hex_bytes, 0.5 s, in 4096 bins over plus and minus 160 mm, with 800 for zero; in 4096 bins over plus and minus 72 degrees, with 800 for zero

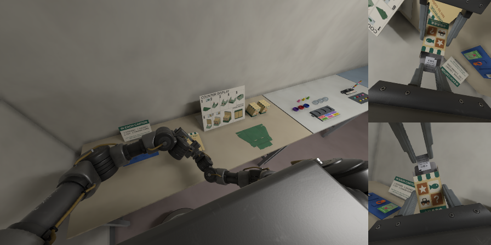R -17 650 439, -66 -25 71, 71 -48 51, 60. L -55 571 419, -17 58 80, -71 49 -51, 29. Base. Camera 1634, 0 75 66, 100 0 0

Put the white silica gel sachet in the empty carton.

80080080080080080079E8DE8018B47F8805802BFE800800800
